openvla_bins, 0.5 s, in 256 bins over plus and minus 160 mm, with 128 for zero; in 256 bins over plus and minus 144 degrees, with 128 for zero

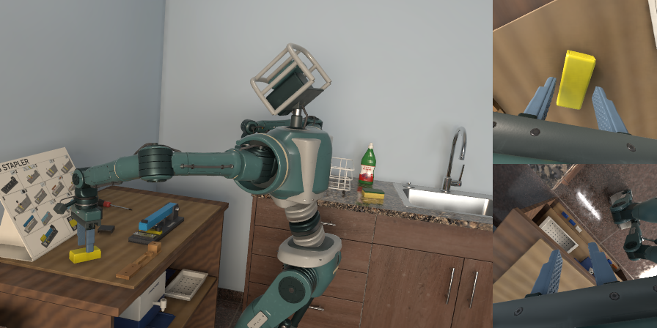R -7 44 1874, -10 98 18, 73 20 -65, 37. L -485 243 1288, -9 98 20, -67 -21 71, 51. Base. Camera 577, 9 -98 -19

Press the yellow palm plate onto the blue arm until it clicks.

128 128 128 128 128 128 87 126 143 130 128 128 128 119 128 128 128
